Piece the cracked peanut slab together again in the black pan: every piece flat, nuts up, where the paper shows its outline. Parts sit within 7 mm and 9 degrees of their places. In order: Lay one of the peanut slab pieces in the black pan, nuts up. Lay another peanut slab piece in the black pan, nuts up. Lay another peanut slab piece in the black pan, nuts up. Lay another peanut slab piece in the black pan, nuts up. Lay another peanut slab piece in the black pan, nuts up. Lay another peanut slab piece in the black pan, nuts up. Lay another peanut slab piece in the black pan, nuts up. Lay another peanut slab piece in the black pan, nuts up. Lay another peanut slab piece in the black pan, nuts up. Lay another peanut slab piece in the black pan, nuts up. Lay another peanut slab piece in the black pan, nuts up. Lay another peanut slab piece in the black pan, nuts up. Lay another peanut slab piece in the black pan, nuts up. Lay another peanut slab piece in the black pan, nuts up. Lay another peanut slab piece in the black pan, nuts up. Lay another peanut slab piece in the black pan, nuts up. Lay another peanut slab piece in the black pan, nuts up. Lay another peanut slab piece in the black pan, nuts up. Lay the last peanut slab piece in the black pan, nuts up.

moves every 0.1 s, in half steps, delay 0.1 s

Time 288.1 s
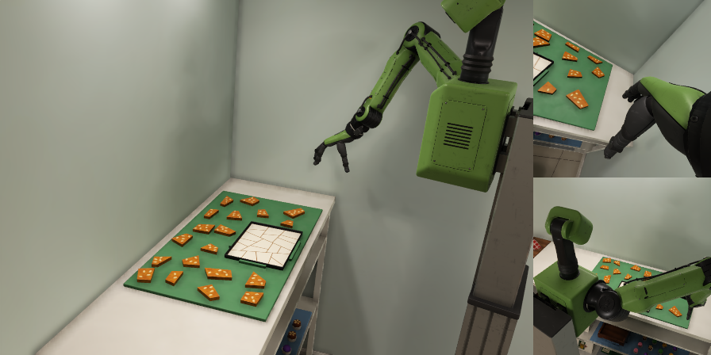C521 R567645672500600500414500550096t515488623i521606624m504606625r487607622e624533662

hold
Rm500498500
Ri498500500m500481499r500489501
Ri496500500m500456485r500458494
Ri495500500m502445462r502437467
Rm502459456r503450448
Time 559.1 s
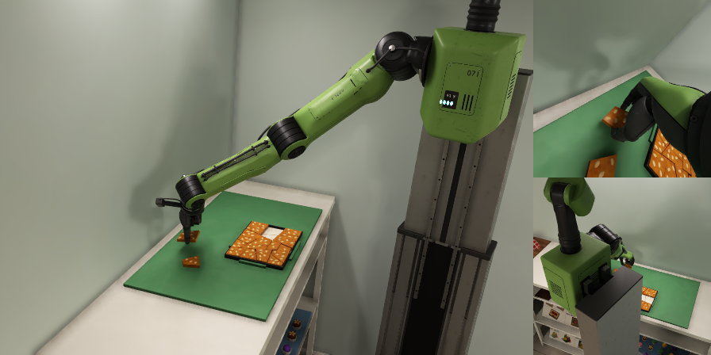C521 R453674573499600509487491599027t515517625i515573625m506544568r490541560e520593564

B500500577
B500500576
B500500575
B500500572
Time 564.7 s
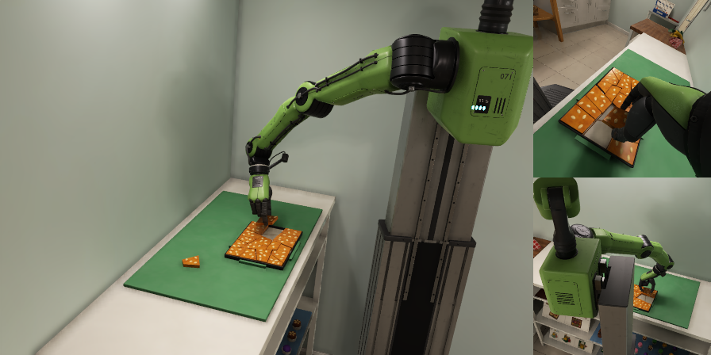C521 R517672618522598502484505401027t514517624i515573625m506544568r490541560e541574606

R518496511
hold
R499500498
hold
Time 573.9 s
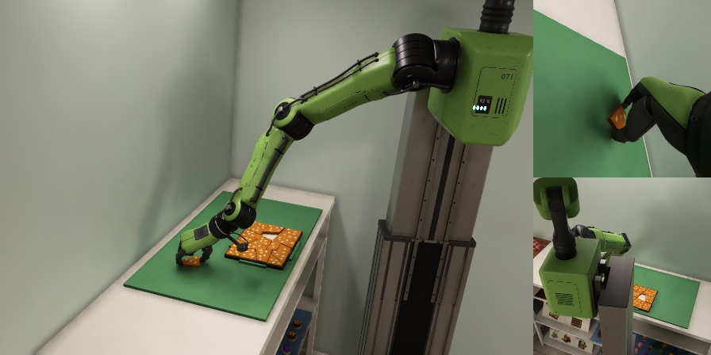C521 R460684563483587546405499468029t513516624i514577626m506543575r490540566e522582578

hold
Ri500492499
Rt502503500i501495499
Rt502507500i501493499m500500498r500500499
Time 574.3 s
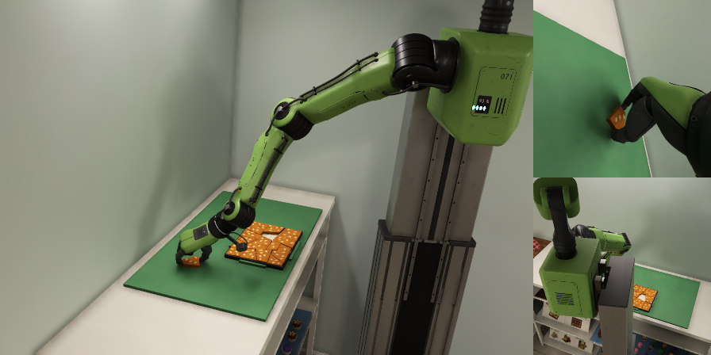C521 R459684563483587546405498468029t513515624i515574626m506543575r490540566e522582578

R501492504498500499500m500500497r500500497
R499472504497498503500i501493499m500500497
R496454501496496505500m500500497r500500497
R501450498497496503500t500505499i501495499m500500497r500501498
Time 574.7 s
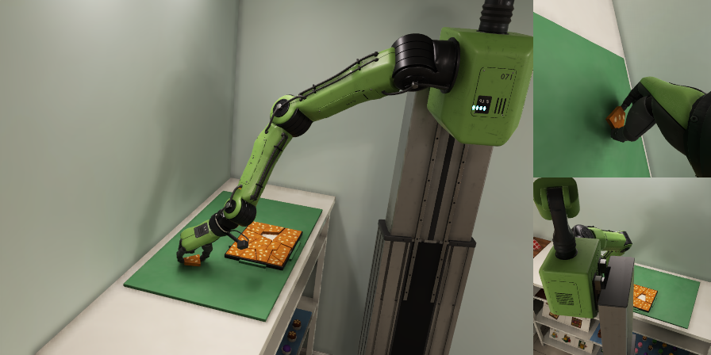C521 R459681563481587545406497467027t515516625i515573626m506543572r490540563e519575580

R502460499498496501500i500495499m500500497r500501498
hold
R502498501
hold
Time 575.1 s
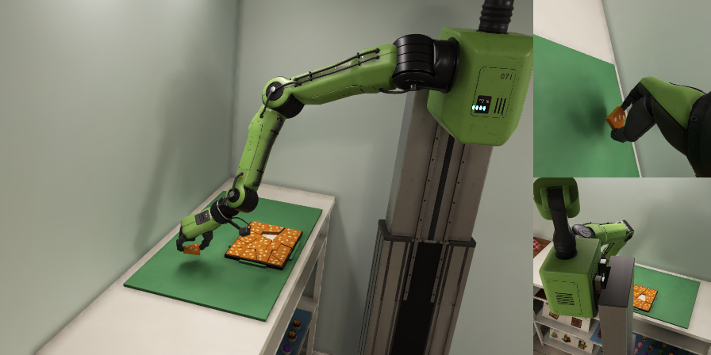C521 R459674563479588543406495465027t515516624i515573625m506543568r490541561e516569580

hold
R501498502
Rt499506499
Ri501495499 B500500491
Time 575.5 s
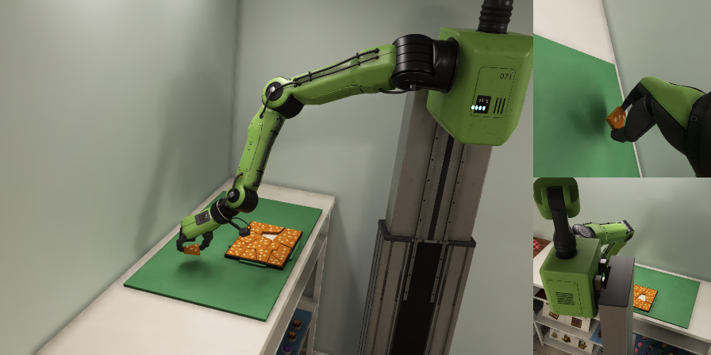C521 R459674563479588543406495465027t514516624i515573625m506543568r490541561e516568580

Rr500500499 B500500475
Rm500501499 B500500457
R499500504 B500500444
R501500506 B500500436
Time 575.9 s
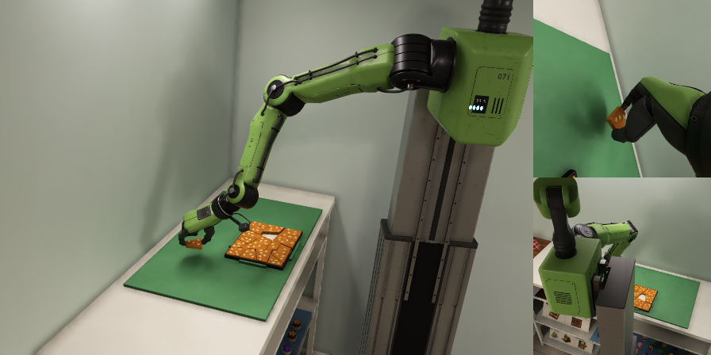C521 R460674578483588545404495473027t513516624i515573625m506544568r490541560e519569593

B500500435
B500500440
B500500450
R500498496 B500500464
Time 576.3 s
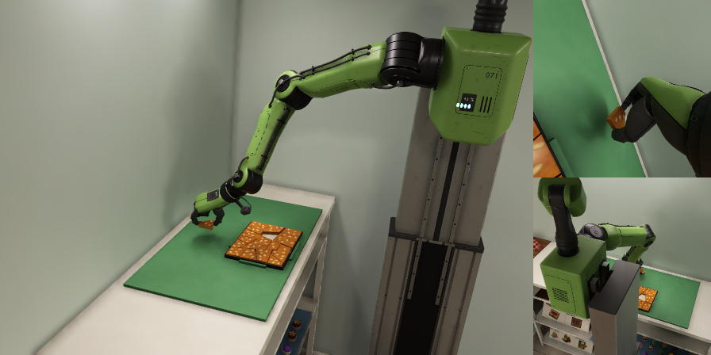C521 R467674610492588547400496492028t513516624i515573625m506544567r490541560e526568612

B500500482
R498500496
hold
hold
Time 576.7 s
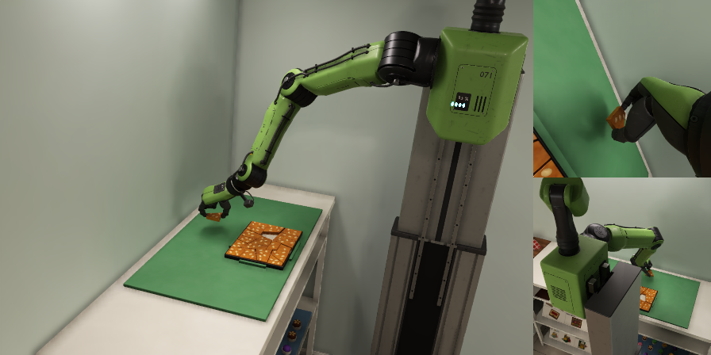C521 R469674617494588547400495497028t513516624i515573625m506544567r490541560e528569615

hold
hold
R544500492502508500500
R587500482502516500500
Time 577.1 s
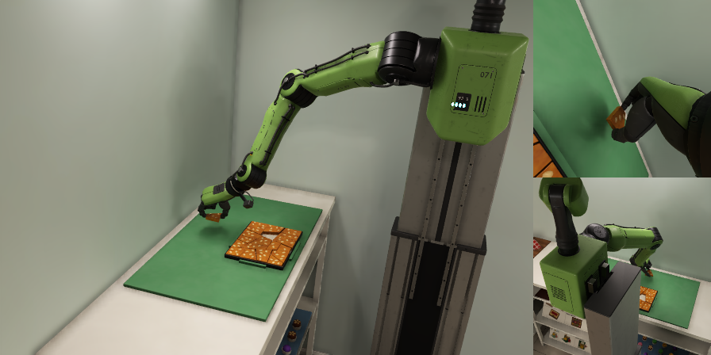C521 R470674617495588548400495497028t513516624i515573625m506544567r490541560e529568616

R603496480502520500500
R605494480502520500500
R605494482502520500500
R603492482500520498500
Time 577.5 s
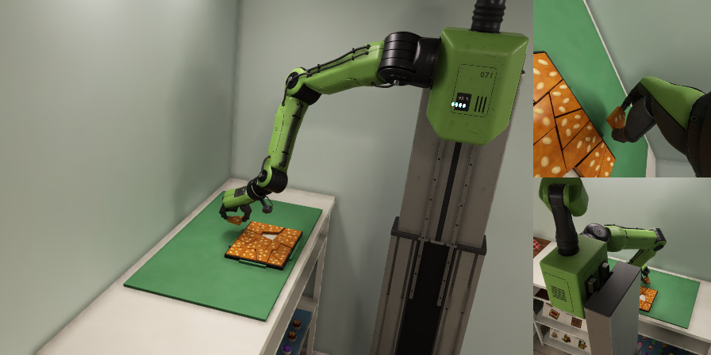C521 R492673612501587549401495511028t513516624i515573625m506544567r490541560e534568620

R601490482500520498500
R595488482500518498500
R562492489500512498500
R524498497
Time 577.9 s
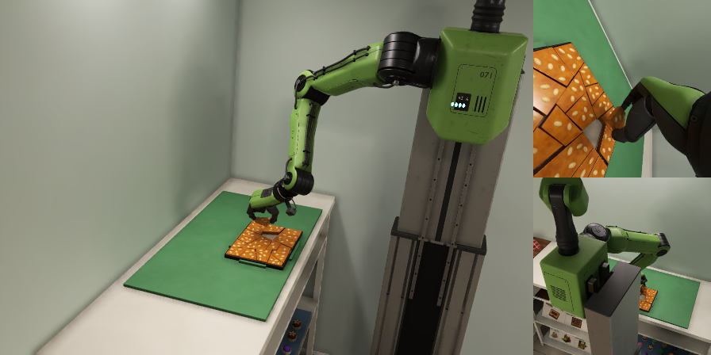C521 R513670608509587548403496525028t513516624i515573625m506544567r490541560e540570624

hold
hold
hold
hold
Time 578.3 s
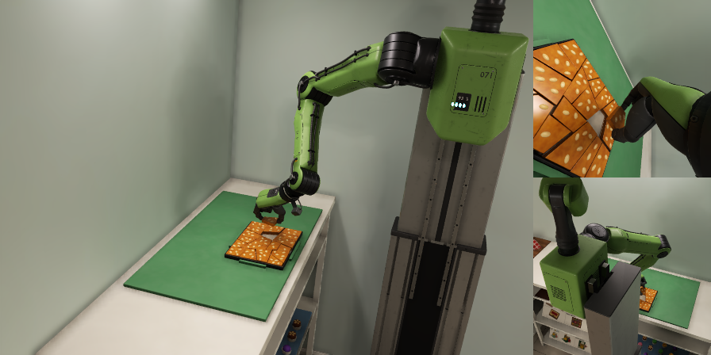C521 R514670608510587548403496526028t513516624i515573625m506544567r490541560e541570624

R502500500500500500500
hold
hold
R498528498502504496500
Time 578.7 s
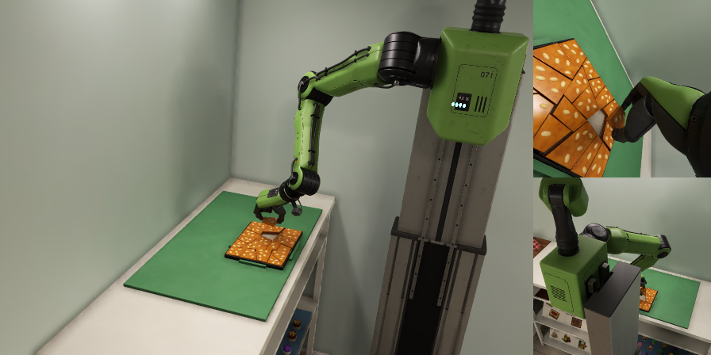C521 R514670608510587548403496526028t513516624i515573625m506544567r490541560e541571624

R498552498504508494500
R502550498504506492500
R502534498502502494500
R500518500
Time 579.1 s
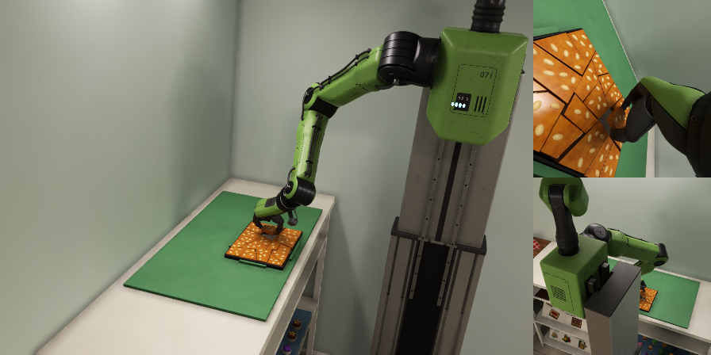C521 R514680608515585550404500529028t513516624i515573625m506544567r490541560e547581621

hold
R500500500
hold
Rt501504500i500496500
Rt500501500i500499500
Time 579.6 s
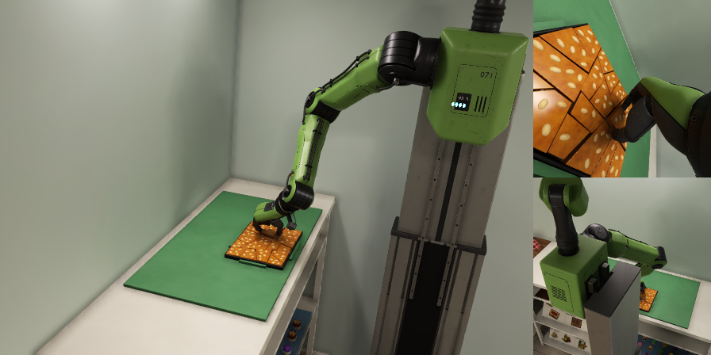C521 R514681608516585549405501530028t513516624i515573625m506544567r490541560e547582621

R500498500t500499500i500501500
Rt500498500i500502500
R500496500t500497500i500503500
R502480500500498502500t500496500i500504500
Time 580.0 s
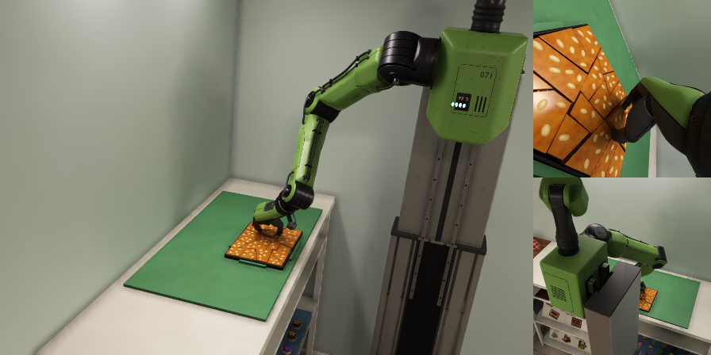C521 R514680608516585550404501530031t513514624i515575625m506544567r490541560e547581621

R502462500500496504500t500498500i500505500m500500503r500499502
R502454500498494506500t501500500i500504500m500499505r500499504
R502456500496496506500m500499505r500499505
R502474500498498504500m500500504r500500504
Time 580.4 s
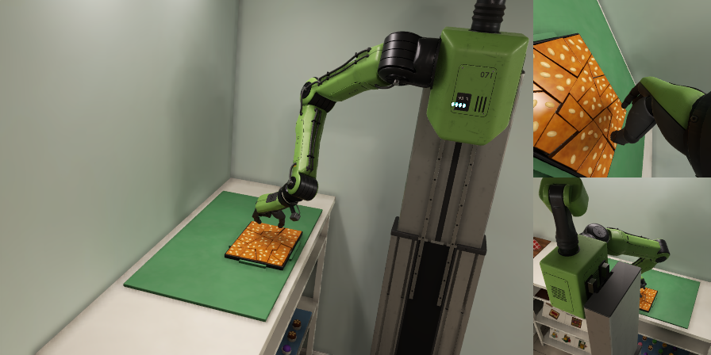C521 R514671608510587549404497526035t514512624i515580625m506543572r490540563e542572624

R500492500t501500500m500500502
Ri500501500
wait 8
R502498500
hold
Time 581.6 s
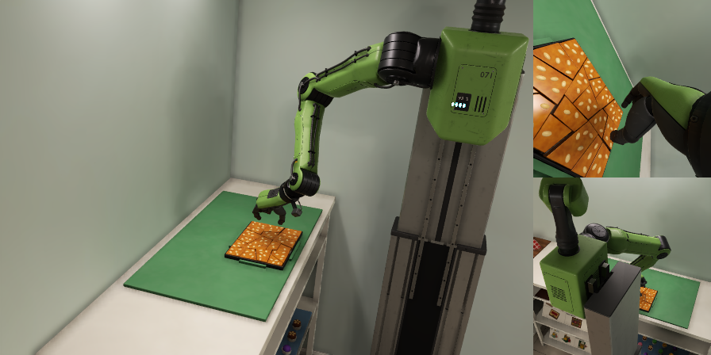C521 R514671608510587549403496526035t515512624i515581625m506543574r490540566e541571624

hold
hold
R499490480504486492500t500492500i500508500
R496480460509472486500t500483500i500517500
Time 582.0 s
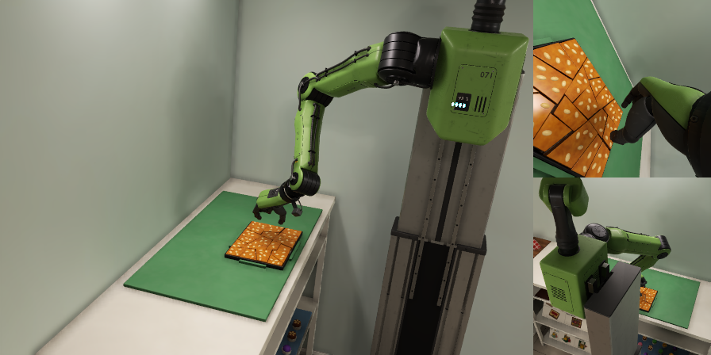C521 R514670608510586549403497525035t515512624i515581625m506543574r490540566e541571624

R496474452511468484500t500482500i500518500
R498474452511466486500
R498476454509466486500
R500476456509466486500
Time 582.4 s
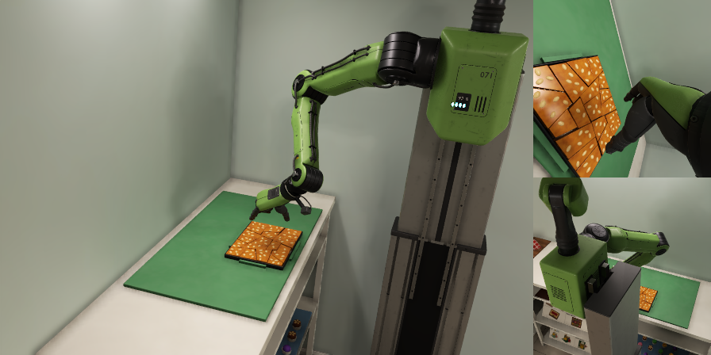C521 R513664597506581559400509497064t515493624i515601625m506543574r490540566e536569621

R500474456511466486500
R500474454512466488500
R502474454510466488500
R502474456510466488500
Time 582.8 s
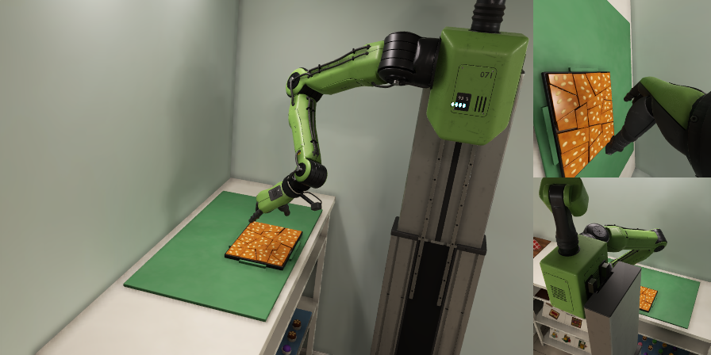C521 R513658587497575566406520473065t515493624i515601625m506543574r490540566e532568619

R504476458512466490500
R504476456510466490500
R504474456510466490500
R504474458510464492500
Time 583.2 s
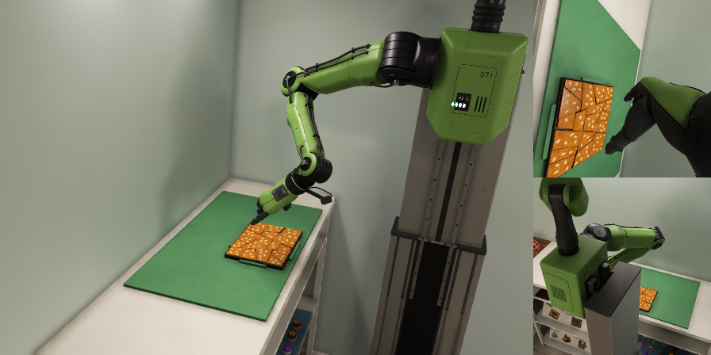C521 R513652578485571569418530452065t515493624i515601625m506543574r490540566e528567616

R504472458510464492500
R504474462510468492500
R503484476506480496500
hold
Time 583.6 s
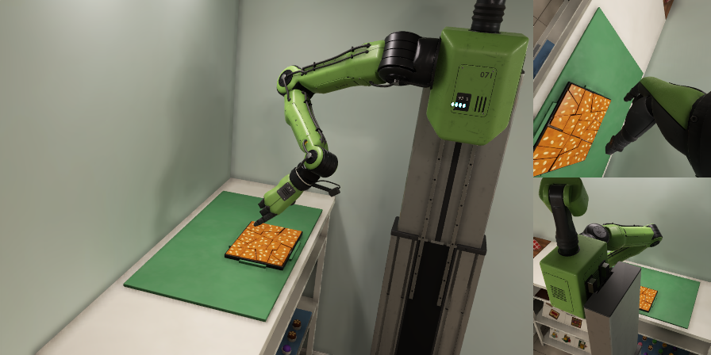C521 R513647570473567569432538437065t515493624i515601625m506543574r490540566e525566614

R502500500
hold
hold
hold
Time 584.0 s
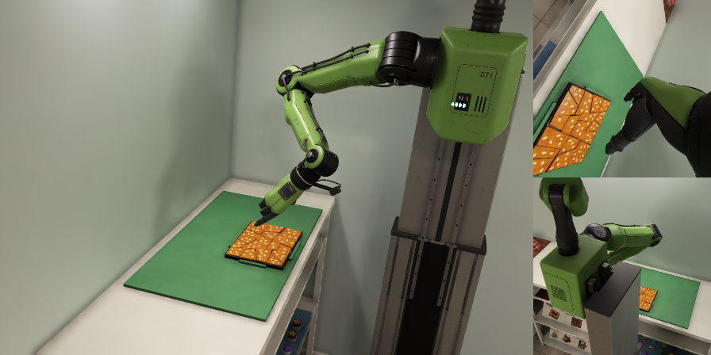C521 R513647570473567569432538437065t515493624i515601625m506543574r490540566e526566614

hold
hold
hold
hold
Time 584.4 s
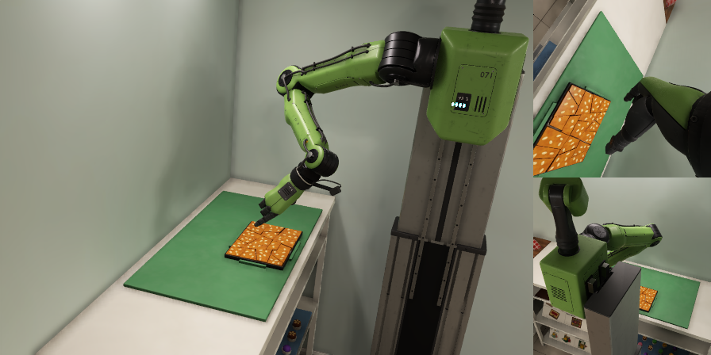C521 R513647570473567569432538437065t515493624i515601625m506543574r490540566e526566614

hold
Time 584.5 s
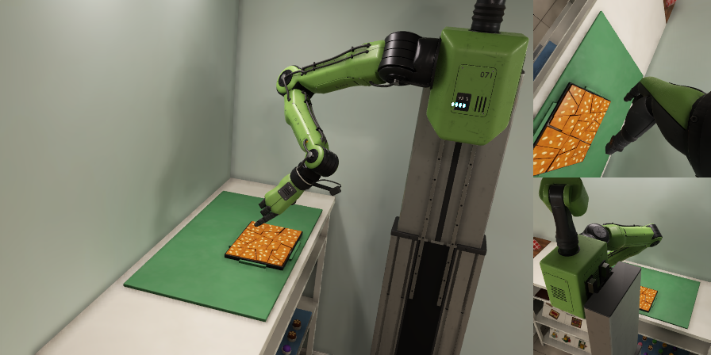C521 R513647570473567569432538437065t515493624i515601625m506543574r490540566e526566614

hold
hold
hold
R500500500
done
